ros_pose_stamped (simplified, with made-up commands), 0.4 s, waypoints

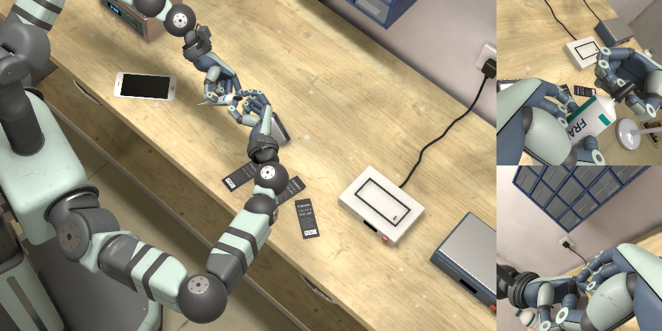R 474 -121 317, -32 95 7, 93 32 -15, 10, tips 15 23 90, 14 56 92, 5 37 62, -8 34 55. L 454 -103 277, -44 -85 -29, -80 22 56, 19, tips 13 -17 91, 15 -58 91, 5 -38 53, -8 -36 46. Camera -31 -900 1794, 26 38 -89, 85 -52 3
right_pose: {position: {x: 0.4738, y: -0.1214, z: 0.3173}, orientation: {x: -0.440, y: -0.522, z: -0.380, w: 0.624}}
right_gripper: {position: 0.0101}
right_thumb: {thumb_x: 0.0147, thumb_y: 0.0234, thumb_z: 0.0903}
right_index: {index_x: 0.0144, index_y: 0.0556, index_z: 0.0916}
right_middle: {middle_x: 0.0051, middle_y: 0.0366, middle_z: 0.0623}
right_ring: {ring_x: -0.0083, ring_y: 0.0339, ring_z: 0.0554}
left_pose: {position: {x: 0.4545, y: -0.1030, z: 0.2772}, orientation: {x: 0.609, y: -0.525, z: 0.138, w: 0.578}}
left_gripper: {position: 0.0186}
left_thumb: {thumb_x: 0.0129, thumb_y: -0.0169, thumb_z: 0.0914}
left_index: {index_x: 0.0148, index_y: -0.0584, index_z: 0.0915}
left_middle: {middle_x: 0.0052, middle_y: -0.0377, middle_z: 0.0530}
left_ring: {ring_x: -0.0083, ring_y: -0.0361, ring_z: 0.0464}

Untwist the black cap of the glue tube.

right_pose: {position: {x: 0.4717, y: -0.1220, z: 0.3184}, orientation: {x: -0.439, y: -0.524, z: -0.380, w: 0.624}}
right_gripper: {position: 0.0099}
right_thumb: {thumb_x: 0.0140, thumb_y: 0.0238, thumb_z: 0.0911}
right_index: {index_x: 0.0150, index_y: 0.0553, index_z: 0.0919}
right_middle: {middle_x: 0.0048, middle_y: 0.0360, middle_z: 0.0621}
right_ring: {ring_x: -0.0083, ring_y: 0.0338, ring_z: 0.0555}
left_pose: {position: {x: 0.4530, y: -0.1032, z: 0.2787}, orientation: {x: 0.608, y: -0.526, z: 0.137, w: 0.578}}
left_gripper: {position: 0.0035}
left_thumb: {thumb_x: 0.0135, thumb_y: -0.0229, thumb_z: 0.0878}
left_index: {index_x: 0.0161, index_y: -0.0490, index_z: 0.0877}
left_middle: {middle_x: 0.0052, middle_y: -0.0377, middle_z: 0.0529}
left_ring: {ring_x: -0.0082, ring_y: -0.0350, ring_z: 0.0477}
